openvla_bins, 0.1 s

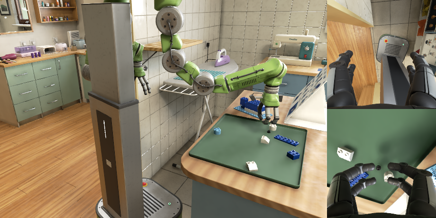R 481 62 1149, 2 93 38, 3 -38 92, 25, tips 18 -20 130, 18 21 131, -18 21 131, -18 -20 131. L -158 -120 1547, 1 92 38, 80 22 -55, 126, tips 18 74 147, 18 -74 147, -18 -74 147, -18 74 147. Base. Camera 549, -1 -93 -38

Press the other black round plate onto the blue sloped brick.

128 129 127 129 127 128 51 128 128 128 128 128 128 128 128 128 128 128 128 128 128 128 128 128 128 255 128 128 128 128 128 128 128 128 128 128 128 128 128 128 128
